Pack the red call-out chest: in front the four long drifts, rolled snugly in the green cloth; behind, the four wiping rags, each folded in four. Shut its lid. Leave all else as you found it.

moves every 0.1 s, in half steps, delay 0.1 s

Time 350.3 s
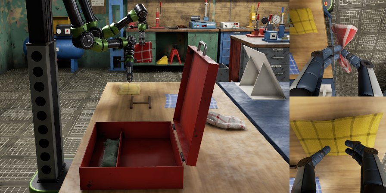C516 R473622785500600500497500600037t500473646i512526647m488527647e408556745 L492573856500600500513500599000t500516644i512501645m488501645e413556837

hold
hold
R499500498
hold
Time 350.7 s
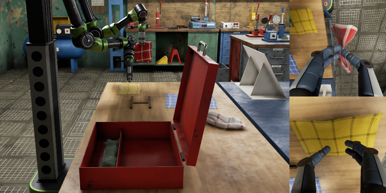C516 R472622785500600500497500600037t500473646i512526647m488527647e408556745 L492573856500600500513500599000t500516644i512501645m488501645e413556837

R499500496 L497498495
hold
hold
hold
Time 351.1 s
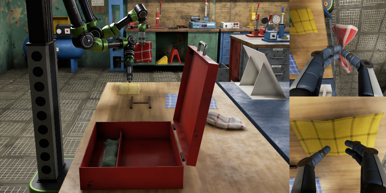C516 R473622785500600500497500600037t500473646i512526647m488527647e408556745 L492573856500600500513500599000t500516644i512501645m488501645e413556837

hold
hold
hold
hold
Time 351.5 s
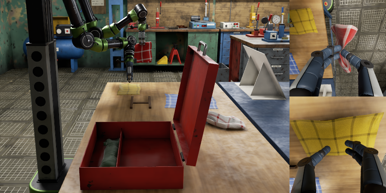C516 R473622785500600500497500600037t500473646i512526647m488527647e408556745 L492573856500600500513500599000t500516644i512501645m488501645e413556837

hold
hold
hold
hold
R496518499
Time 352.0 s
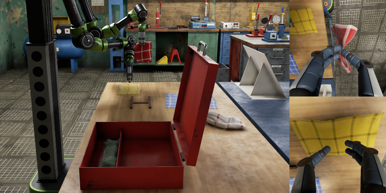C516 R473622785500600500497500600037t500473646i512526647m488527647e408556745 L492573856500600500513500599000t500516644i512501645m488501645e413556837

R496538501
R496554501
R498558501
R498542499
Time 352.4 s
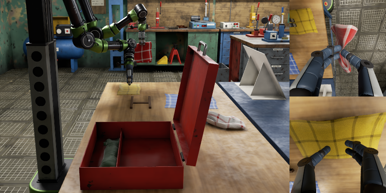C516 R472628785500600500497500600037t500473646i512526647m488527647e408555746 L492573856500600500513500599000t500516644i512501645m488501645e413556837

hold
hold
hold
R497500497
hold
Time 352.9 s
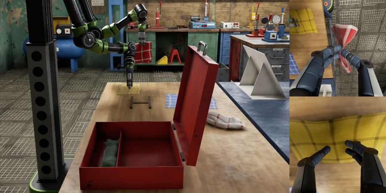C516 R472632785500600500497500600037t500473646i512526647m488527647e409555747 L492573856500600500513500599000t500516644i512501645m488501645e413556837

hold
R498500499
R498504499
R498506499
R498510499
R499510498
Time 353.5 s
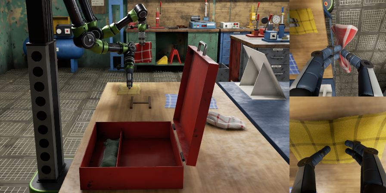C516 R472633785500600500497500600037t500473646i512526647m488527647e409555747 L492573856500600500513500599000t500516644i512501645m488501645e413556837

R499512498
R499510498
R498508499
hold
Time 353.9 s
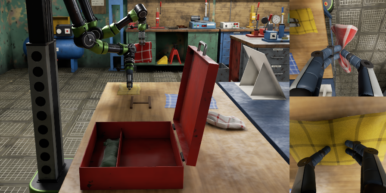C516 R472634785500600500497500600037t500472646i512526647m488527647e410555747 L492573856500600500513500599000t500516644i512501645m488501645e413556837

hold
Ri500501500
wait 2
Rt500505500i500496500m500495500
hold
